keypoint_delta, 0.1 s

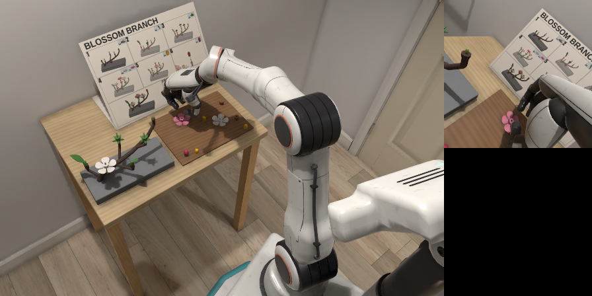R -91 930 878, 1 100 -1, -79 1 61, 12, tips 24 43 154, 25 91 156, 9 62 105, -14 57 94, -31 56 85. Base. Camera 997, 3 79 62, 100 -4 0

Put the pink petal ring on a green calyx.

R501529515503501499494500502t500500500i500500500m500500500r500500499l500500500 B500500500
